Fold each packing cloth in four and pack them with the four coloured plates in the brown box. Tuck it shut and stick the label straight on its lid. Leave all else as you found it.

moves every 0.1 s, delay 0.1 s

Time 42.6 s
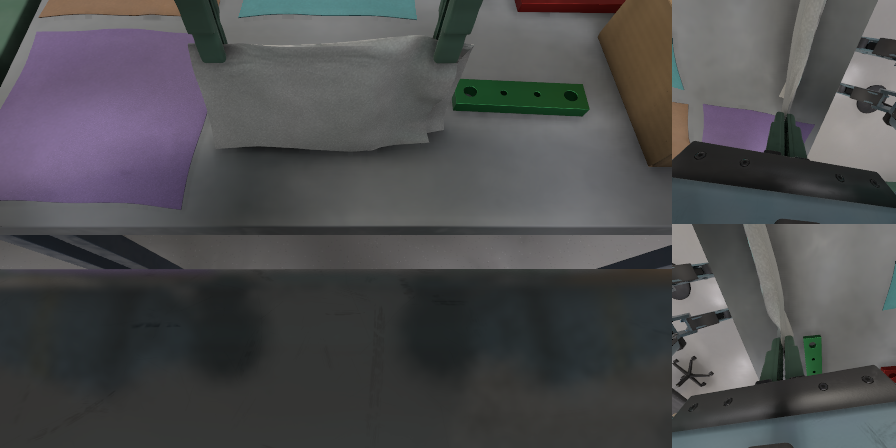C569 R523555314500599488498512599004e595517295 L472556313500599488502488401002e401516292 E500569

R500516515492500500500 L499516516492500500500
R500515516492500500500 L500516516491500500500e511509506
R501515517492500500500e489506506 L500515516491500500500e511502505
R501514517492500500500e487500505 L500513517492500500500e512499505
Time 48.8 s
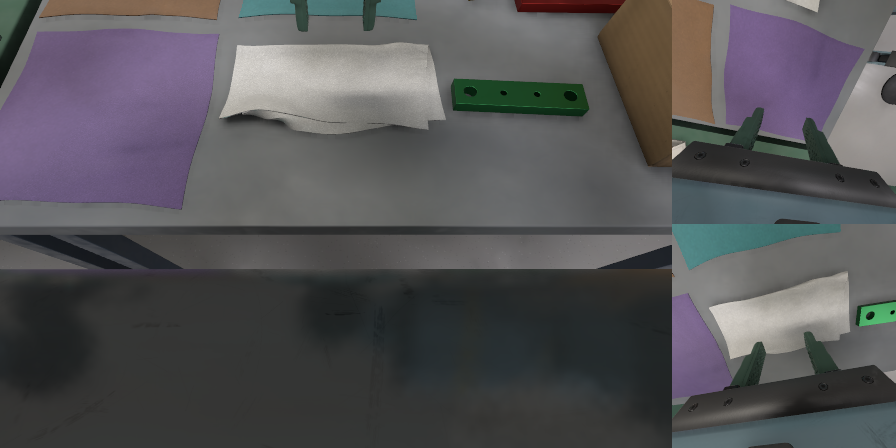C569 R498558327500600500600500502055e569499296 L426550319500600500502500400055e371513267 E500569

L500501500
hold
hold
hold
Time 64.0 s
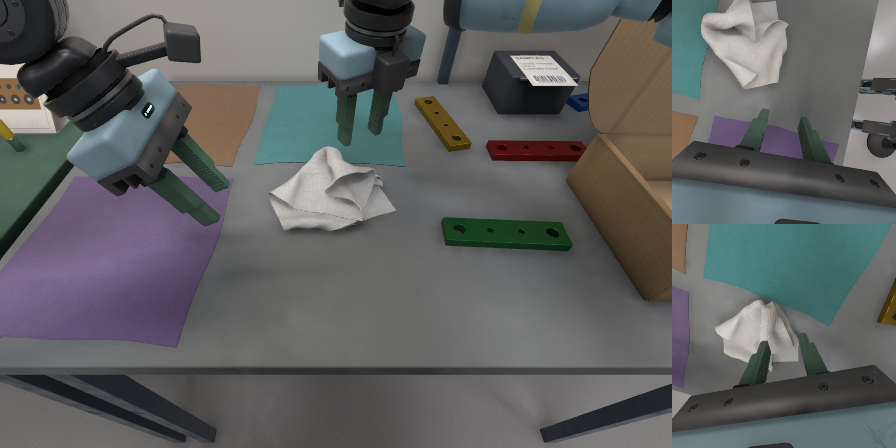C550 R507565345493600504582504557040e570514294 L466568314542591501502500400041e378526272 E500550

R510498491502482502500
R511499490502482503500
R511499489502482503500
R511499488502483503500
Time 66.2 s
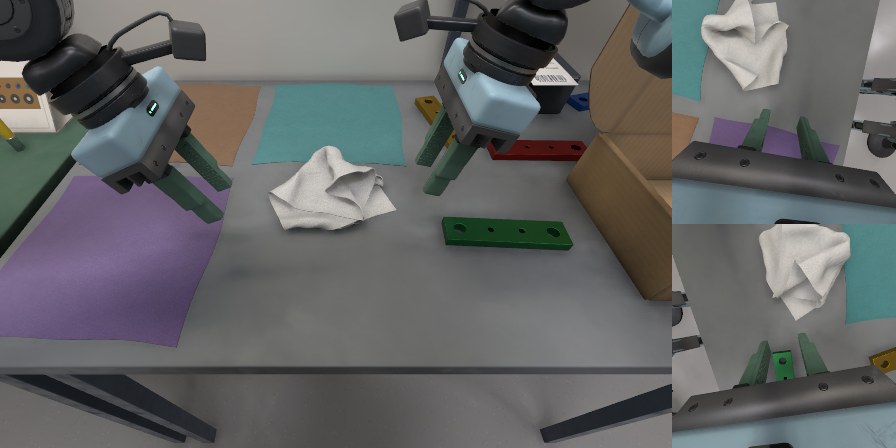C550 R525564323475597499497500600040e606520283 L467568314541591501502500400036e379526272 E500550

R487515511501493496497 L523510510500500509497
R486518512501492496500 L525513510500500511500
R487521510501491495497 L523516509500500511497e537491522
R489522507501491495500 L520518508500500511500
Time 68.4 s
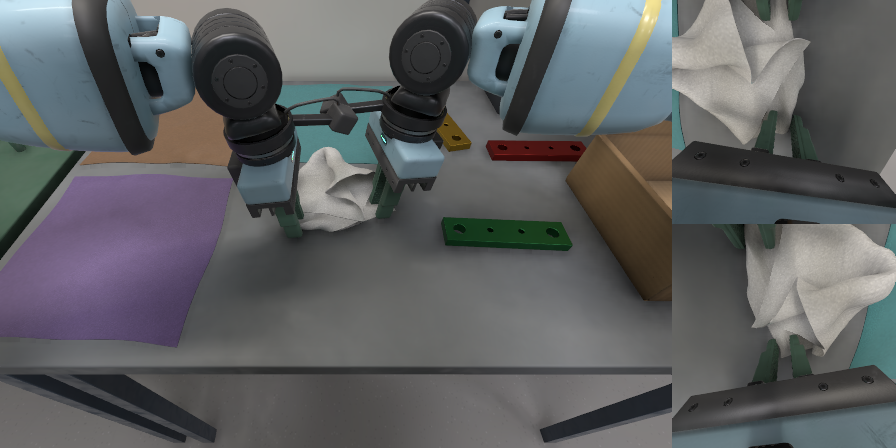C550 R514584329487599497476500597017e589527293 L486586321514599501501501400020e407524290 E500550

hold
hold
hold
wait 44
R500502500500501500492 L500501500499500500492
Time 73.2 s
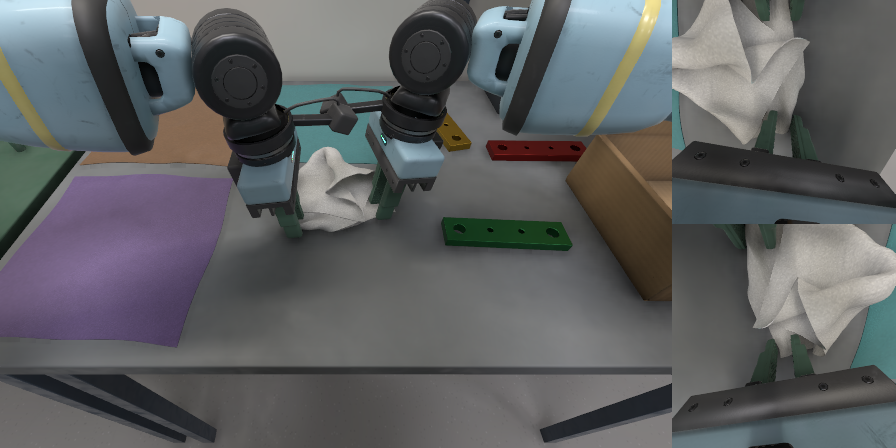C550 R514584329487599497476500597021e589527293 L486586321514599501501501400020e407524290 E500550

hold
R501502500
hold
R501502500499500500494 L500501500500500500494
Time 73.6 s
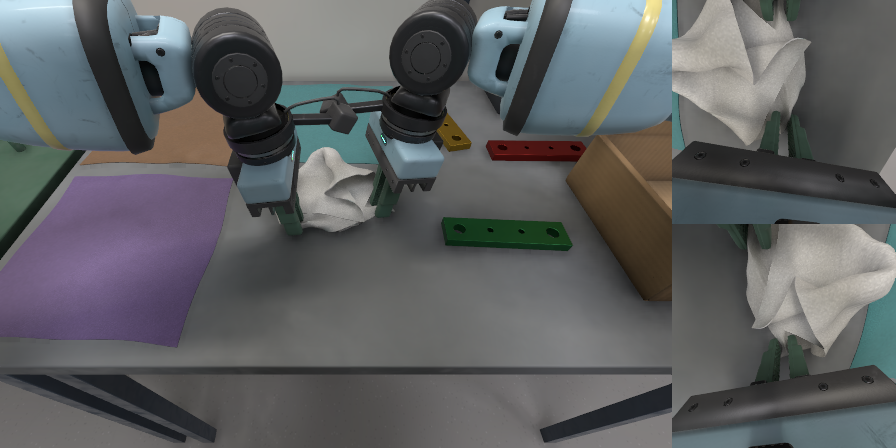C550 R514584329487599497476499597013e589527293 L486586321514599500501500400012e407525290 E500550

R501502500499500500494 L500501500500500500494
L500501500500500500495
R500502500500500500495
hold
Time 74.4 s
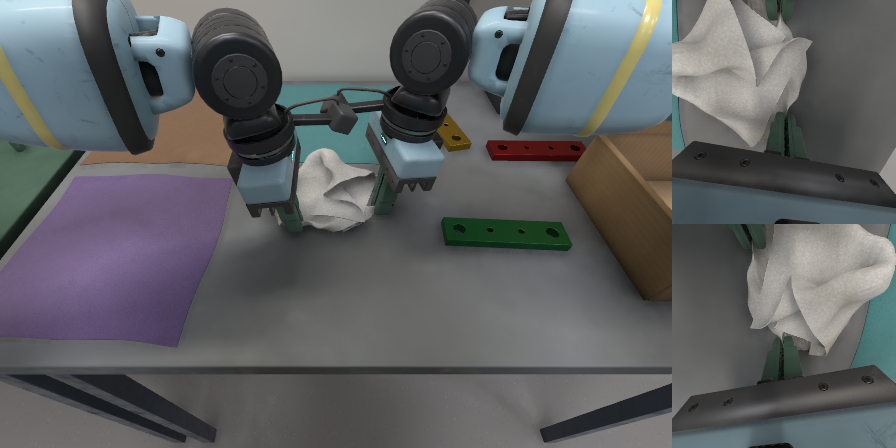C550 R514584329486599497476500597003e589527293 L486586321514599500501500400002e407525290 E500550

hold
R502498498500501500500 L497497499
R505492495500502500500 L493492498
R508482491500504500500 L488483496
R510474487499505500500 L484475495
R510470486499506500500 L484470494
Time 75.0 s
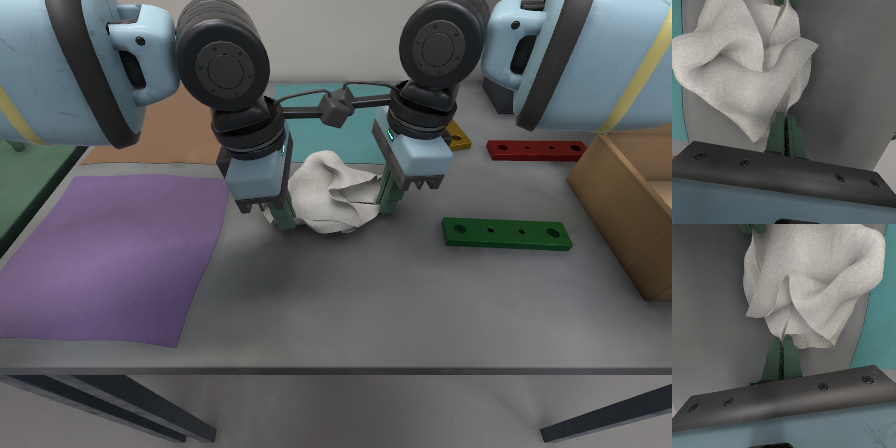C550 R516581327486599498479500598003e592525291 L483582320514599500501500400002e404523289 E500550

R510468487500506500500e511482490 L485468495e488484490
R509467489500505500500e509480490 L487467495e491482490
R508466490500505500500 L489466495
R507466491500505500500 L491466496
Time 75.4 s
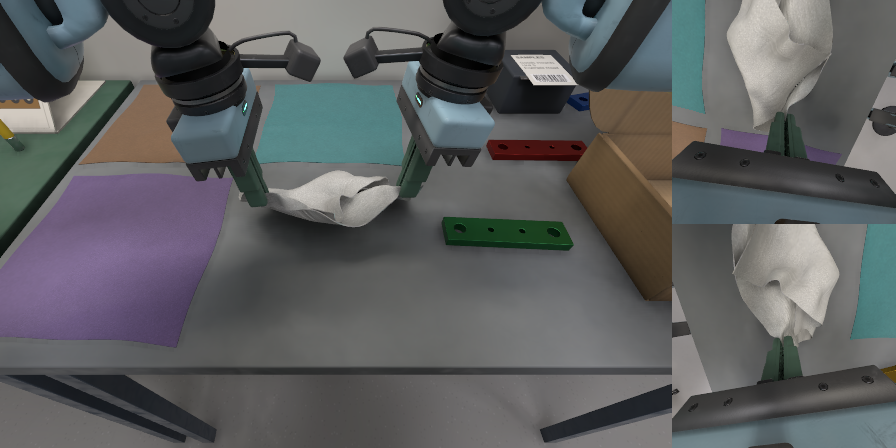C550 R520567321486599499487500599003e597518287 L476568317514599500501500400002e398516284 E500550

R506466492499505500500 L492466496
R505465493499505500500 L493465497
R505465494500505499500e500481492 L494464497e500483492
R503464495e498480492 L495465497e502482493
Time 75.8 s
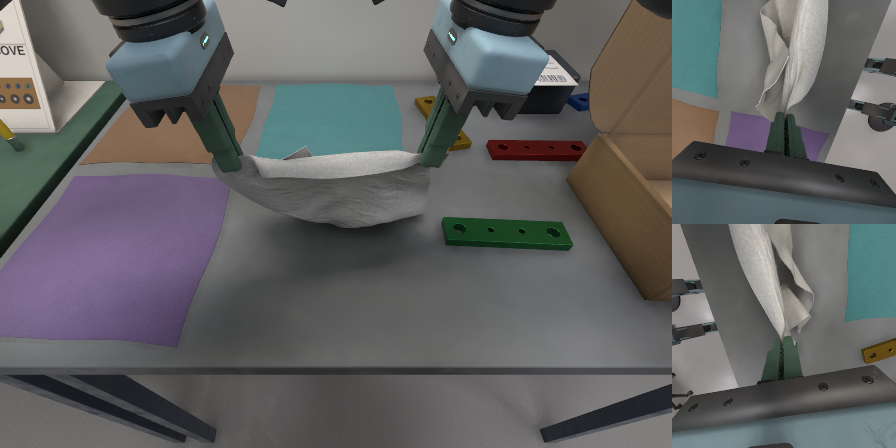C550 R523550317486599499496500600003e599509283 L472551316514599500501500400002e396509280 E500550

R502465496500502500500e496483494 L497465497e504483494
R502465498e495484494 L498465498
R503465498 L498465499
R503465498 L497466498
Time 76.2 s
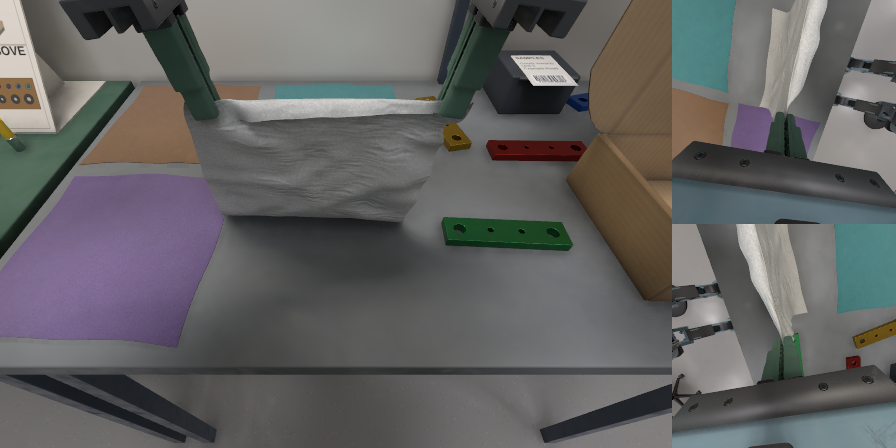C550 R524536315485599500498500600003e598504281 L472537315515599500501500400002e398503278 E500550

R502467499 L497468498
R502476500 L498476499
R503485501 L498485500
R503493501 L498493501
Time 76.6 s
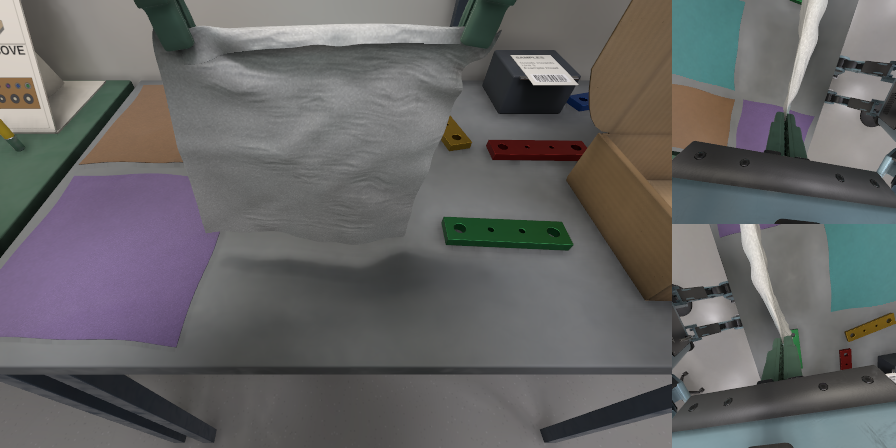C550 R524522314485599500498500600003e595498280 L472524314515599500501500400002e401498277 E500550

hold
hold
hold
hold
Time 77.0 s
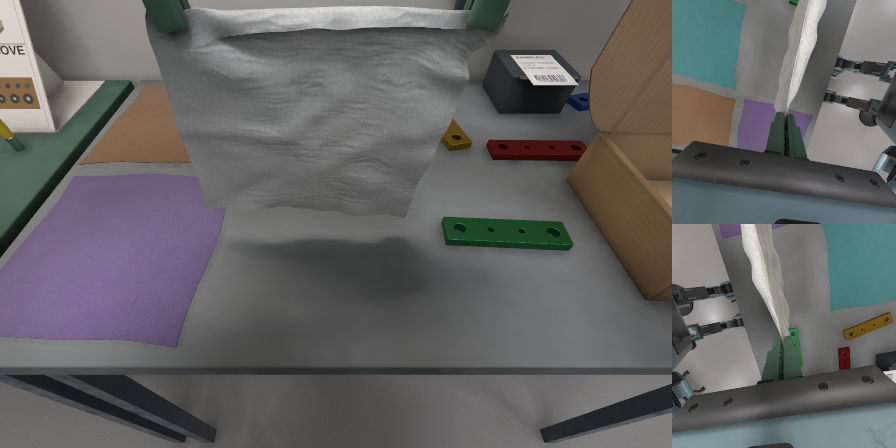C550 R524520314485599500498500600003e594498279 L472522314515599500501500400002e402497277 E500550

hold
hold
hold
hold
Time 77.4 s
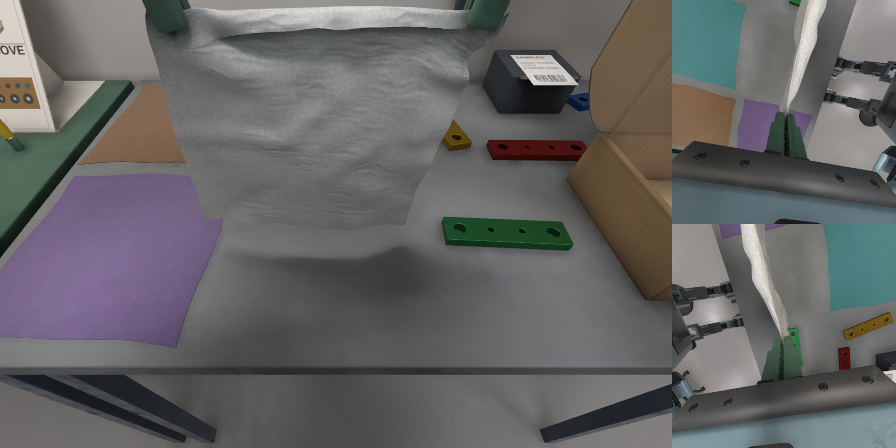C550 R524520314485599500498500600003e594498279 L472522314515599500501500400002e402497277 E500550

hold
hold
hold
hold
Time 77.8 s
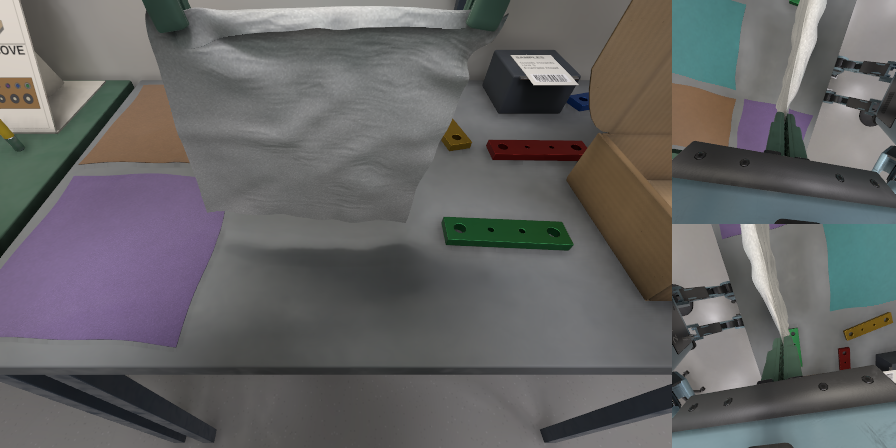C550 R524520314485599500498500600003e594498279 L472522314515599500501500400002e402497277 E500550

hold
hold
hold
hold
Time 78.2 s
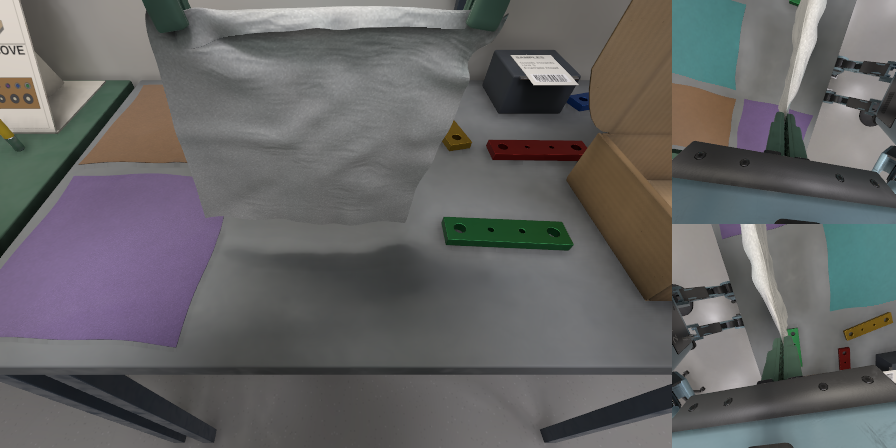C550 R524520314485599500498500600003e594498279 L472522314515599500501500400002e402497277 E500550

hold
hold
hold
hold
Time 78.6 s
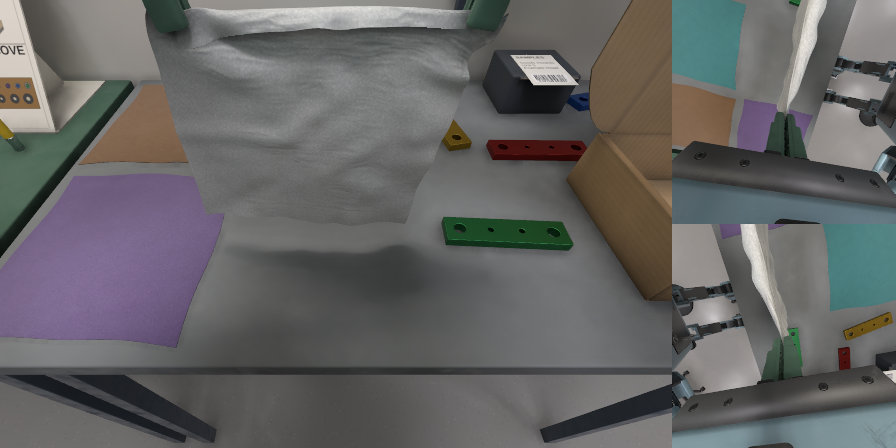C550 R524520314485599500498500600003e594498279 L472522314515599500501500400002e402497277 E500550

hold
hold
hold
hold
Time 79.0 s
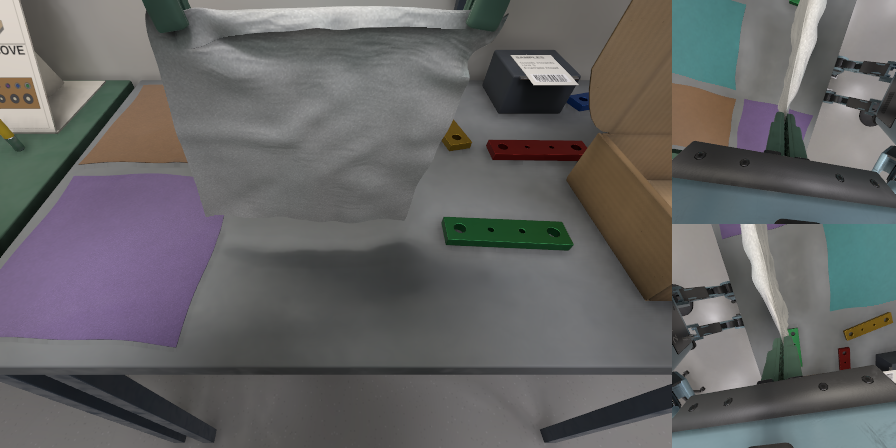C550 R524520314485599500498500600003e594498279 L472522314515599500501500400002e402497277 E500550

hold
hold
hold
hold
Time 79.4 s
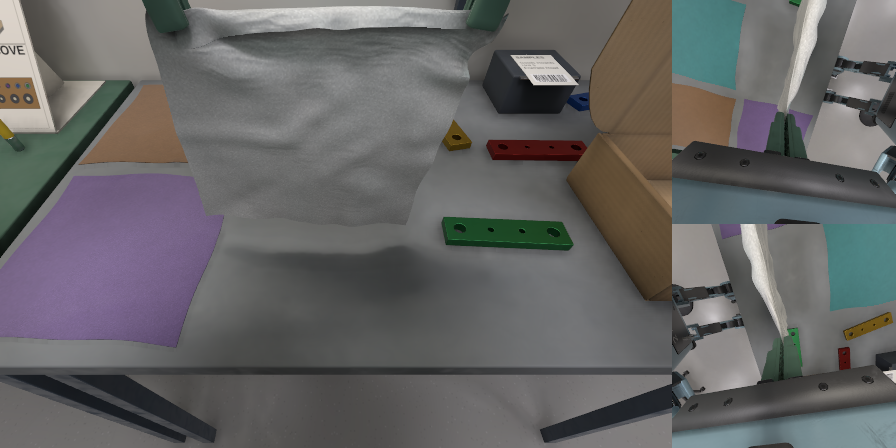C550 R524520314485599500498500600003e594498279 L472522314515599500501500400002e402497277 E500550

hold
hold
hold
hold
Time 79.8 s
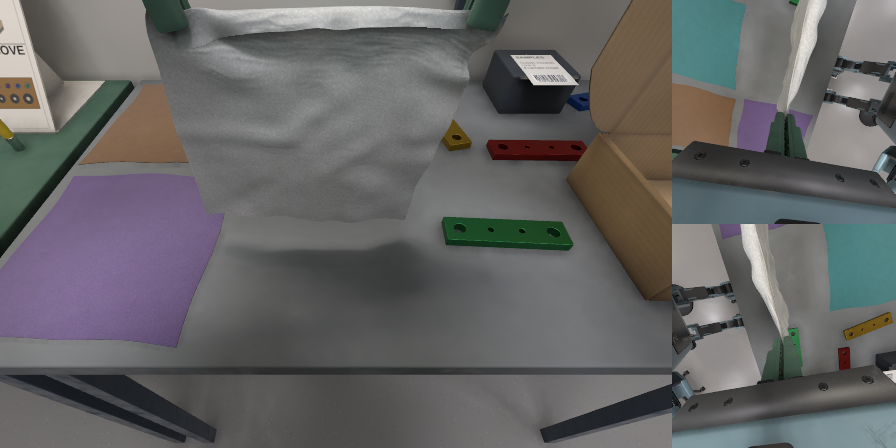C550 R524520314485599500498500600003e594498279 L472522314515599500501500400002e402497277 E500550

hold
hold
hold
hold
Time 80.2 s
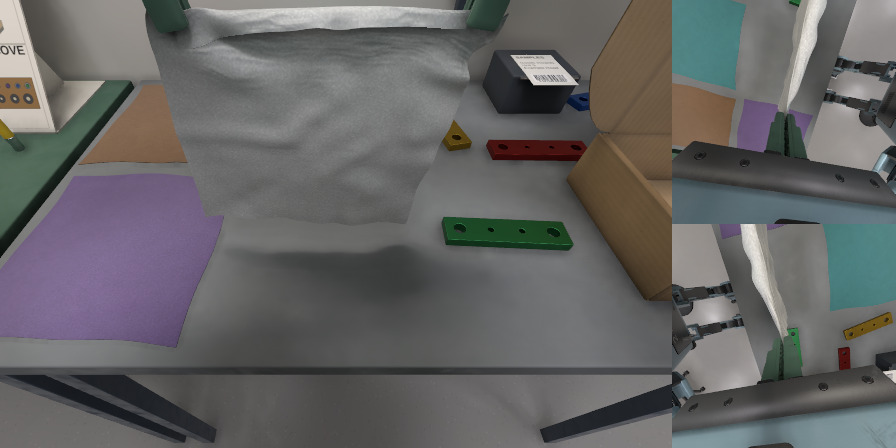C550 R524520314485599500498500600003e594498279 L472522314515599500501500400002e402497277 E500550

hold
R502501505 L497502504
R502501509 L497502509e502498500
R503502515500500500500 L497502515500499500500
R503502520500501501500e495501503 L497501520500499499500
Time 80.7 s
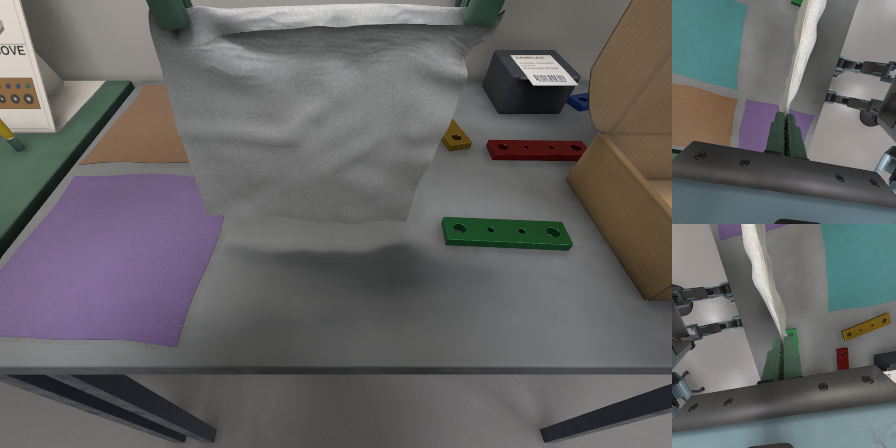C550 R524520316485599500498500600003e593498280 L471522316515599500501500400002e402497277 E500550

R503502523500501501500 L497502522500500499500
R503502523501500501500 L497503522500500499500
R504504522501500501500 L496503521500500499500
R504504521500500501500 L496504521500499499500
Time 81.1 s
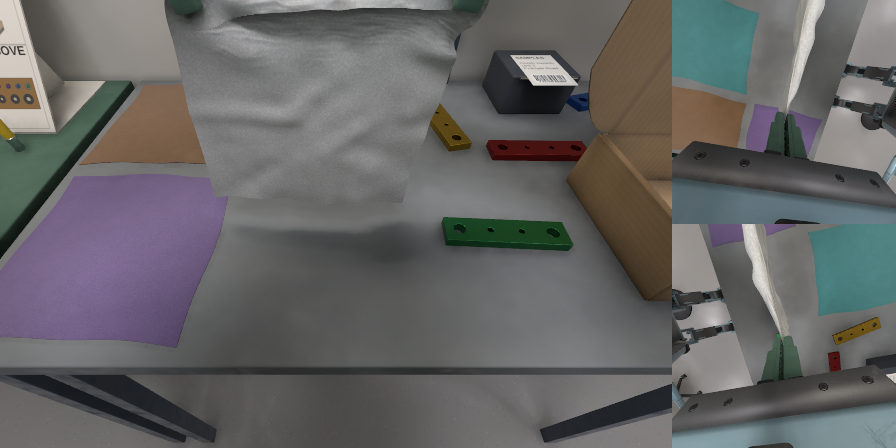C550 R524521325481598500498500600003e590499282 L471522325519598500501500400002e405499279 E500550

R504504520500501501500 L496505520500499499500
R504506519500501502500 L496506519501500498500
R504511517500500502500 L496511516501500498500
R504516513501500502500 L496515512500499499500e497507502
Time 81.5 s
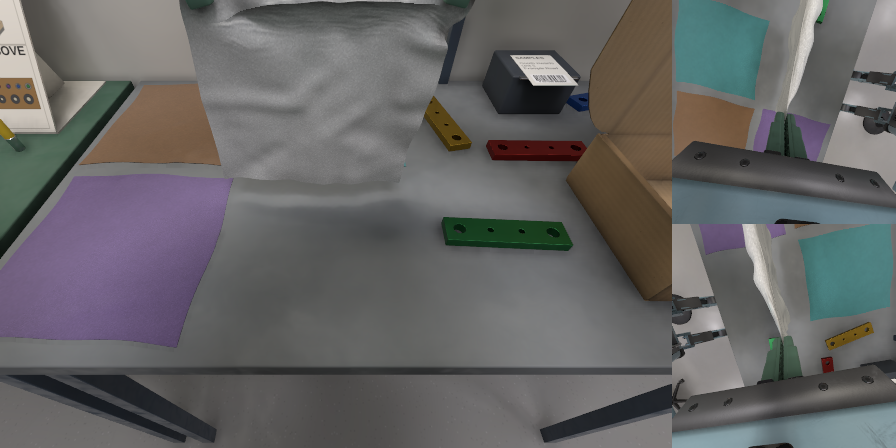C550 R524522333477597499498500600003e587501284 L471524332523597500501500400002e408501282 E500550

R504518504e509506500 L496517504500499500500e493506500
R504517495 L497517495e489505498
R504515487 L496516488
R504516483 L496516484
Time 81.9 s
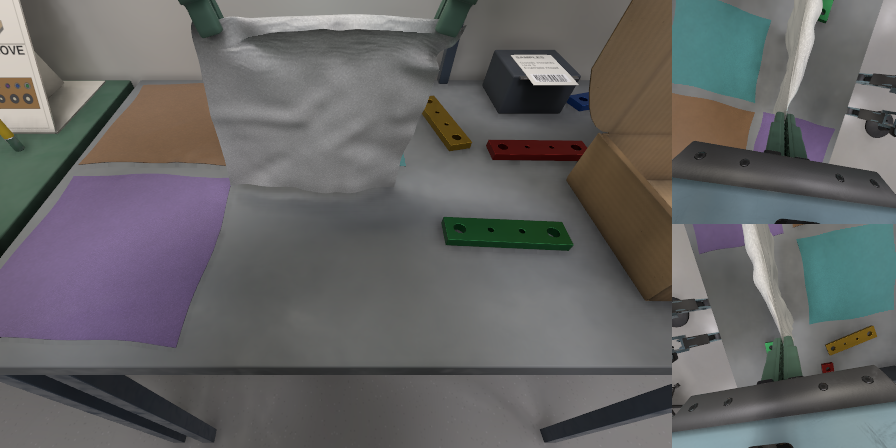C550 R524529333475597500498499600003e590504285 L471531332525597501501500400002e405504282 E500550

R504516483499500499500 L496517483
R503516484 L497516484
R503515484 L497516485
R504515485 L497516485
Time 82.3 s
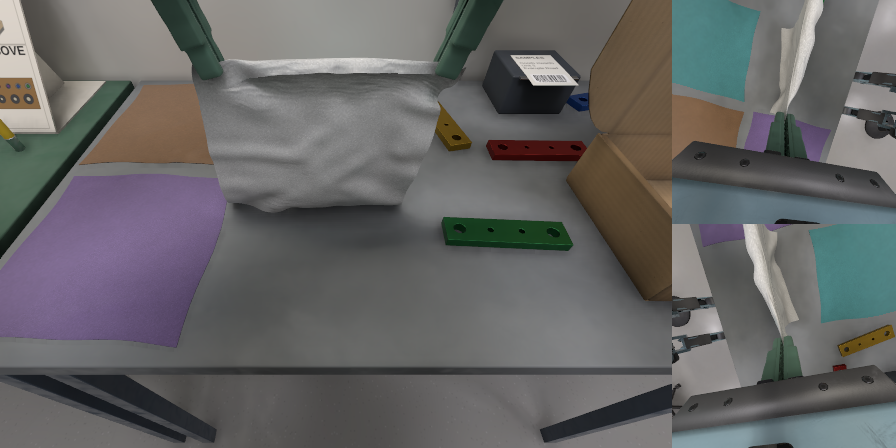C550 R524535326475597500498500600003e597507283 L471537325525597501501501400002e399507280 E500550

R504515485 L497515485
R504515484 L496515485
R503514484e510502495 L496515485
R503514485e511502494 L497515484
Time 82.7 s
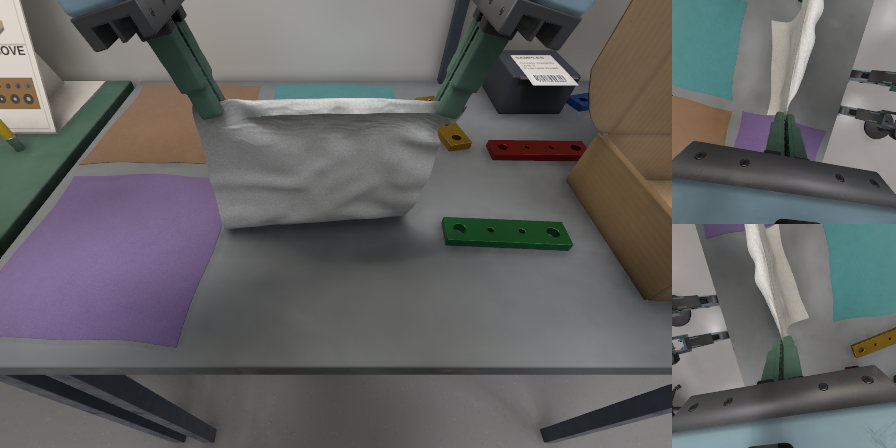C550 R524541319475597500498500600003e602510282 L471543318525597501501501400002e394509279 E500550

R503514484e510503495 L497515484
R504515484 L497515484
R504515485 L497514484e491501494
R504515484 L497514484499500501500
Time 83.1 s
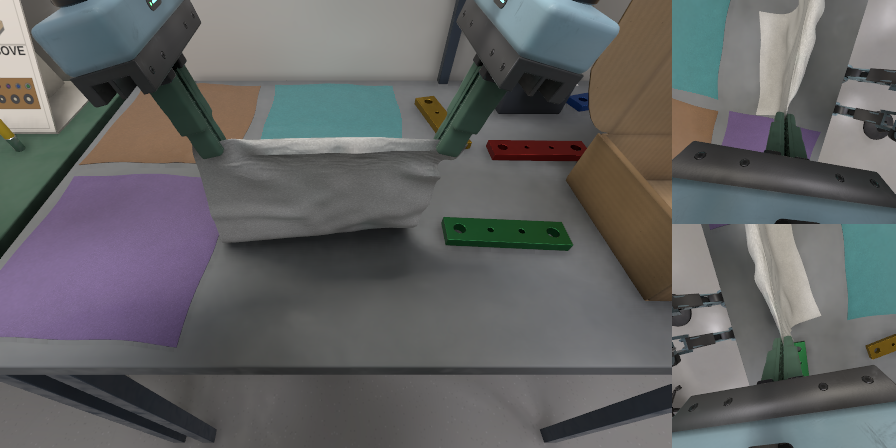C550 R525547312475597500498499600003e606511280 L471548311525597501501501400002e390512277 E500550

R503514484 L497514484
R503514484499500499500 L497515484
R503513485 L497514485
R503512485 L497513486
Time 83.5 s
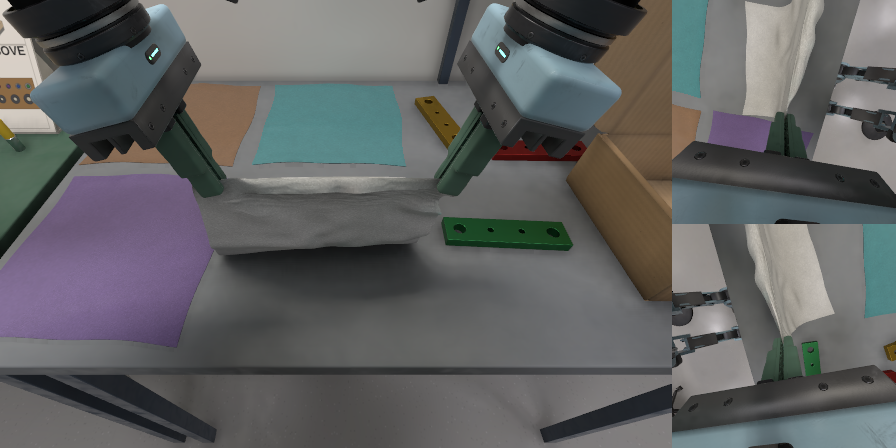C550 R525552305475597500498500600003e609513278 L471554304525597500501500400002e387513275 E500550

R503510489 L497510489
R503507493 L497507493
hold
L497503499
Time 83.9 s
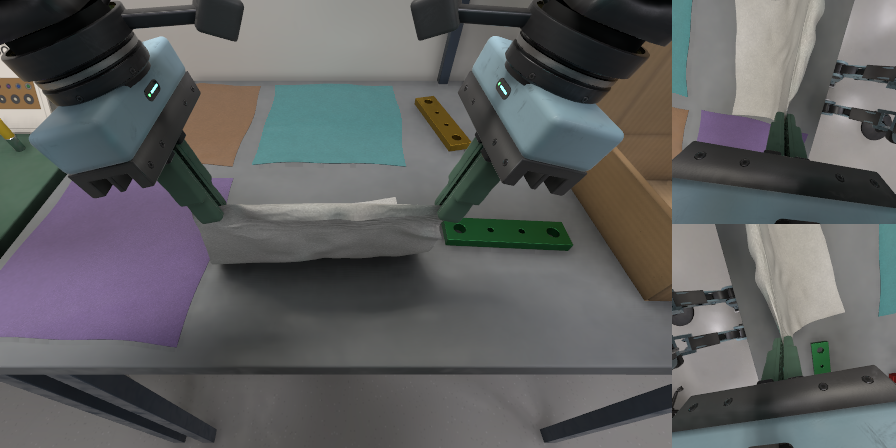C550 R525555301475597500498500600003e611515278 L471557300525597500501500400002e385514274 E500550

hold
hold
hold
R502502503499500498500 L496502502499499502500
R501503506498499498500 L495504505497499503500
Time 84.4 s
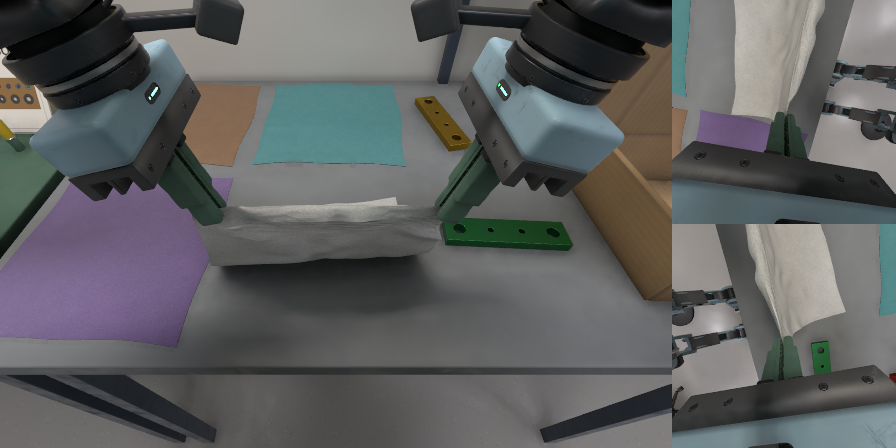C550 R525555301475597500498500600003e611515278 L471557300525597500501500400002e385515274 E500550

R498505510496498497500e490499507 L493506509495498504500
R496507515495498496500e485498510 L491508512493498505500
R495508517494498496500 L491510513492497505500
R496509517494498496500 L492511514492497505500
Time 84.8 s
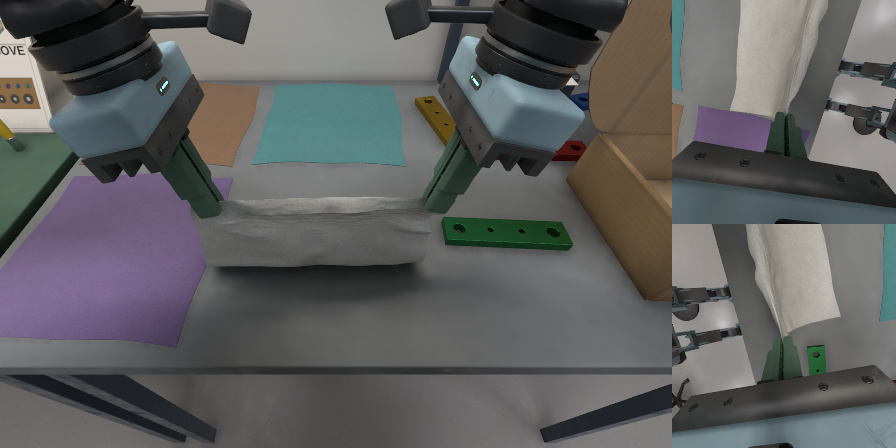C550 R522557306479597491495508600003e605515282 L469560305521597492505490401002e388516277 E500550

R496510517494497496500 L492511513492498505500
R497510517493497496500 L493512513492498504500e509502507
R497511517493498497500 L494513513492498503500
R497513516493498498500 L494513512492498503500
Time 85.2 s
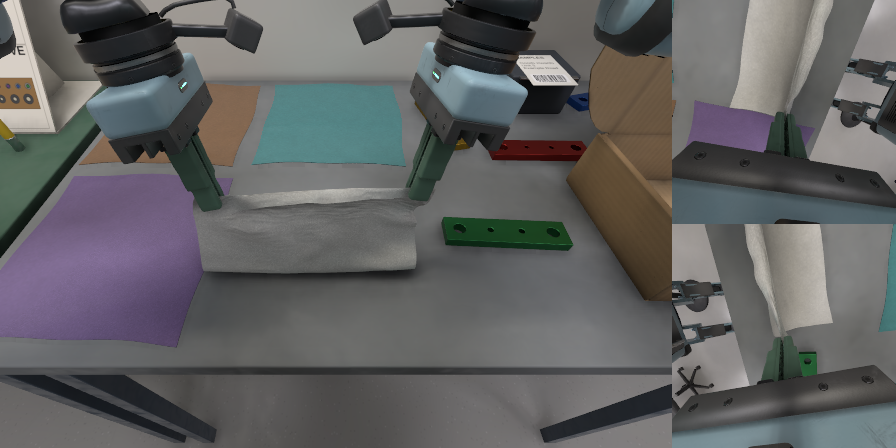C550 R520560313483597482493517598003e599517286 L467563310517597482508480402002e391517280 E500550

R498514516492498498500 L495514511492498503500
R498515515492497498500 L495515511492499503500
R498515515492497498500 L495515511491499503500
R499515515492498498500 L495515511491499502500
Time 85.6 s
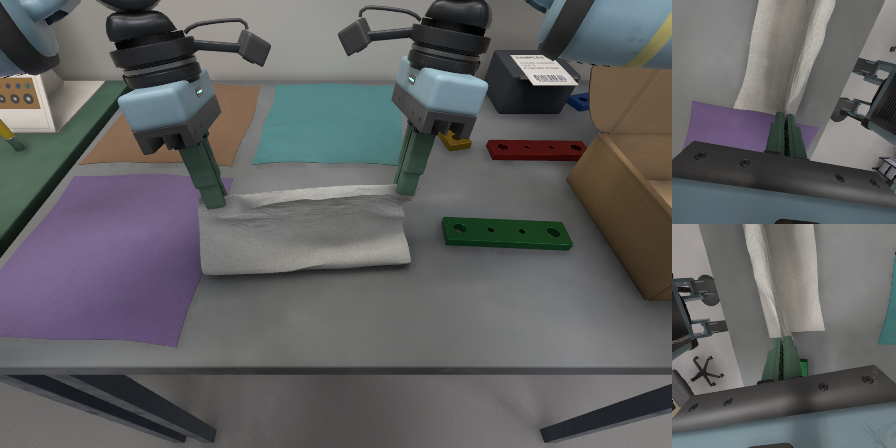C550 R518566319485594470489528595003e591521291 L466569315515594471511469405002e395520283 E500550

R499516514492499498500 L496515511492500502500
R500517513492499498500 L496516510493501502500
R500517512492499498500e479511507 L496516510492501503500
R500518511492499498500e478509506 L497516509492500503500
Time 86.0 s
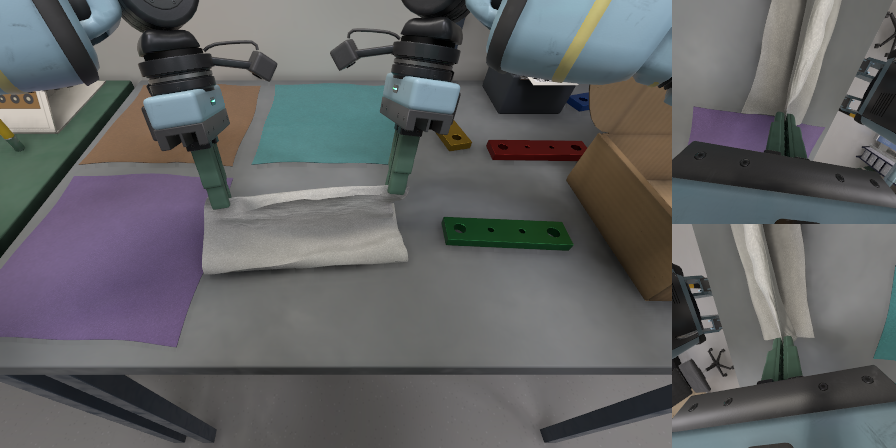C550 R517572325487590458488540591003e582527295 L465574319514591460511458410002e400525287 E500550

R501518511492499497500 L497516509492500502500
R501517510493499498500 L497515508493501502500
R501514508495499498500 L498512506495501502500
R502510505496499498500 L498509503497501502500
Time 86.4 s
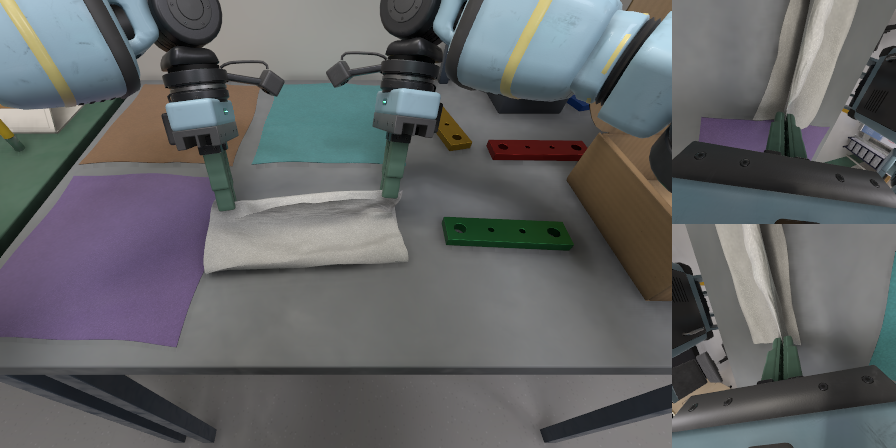C550 R516578329489585448488550586003e572531297 L464580323512586450511449415002e406529291 E500550

hold
L498503500499500501500
hold
hold
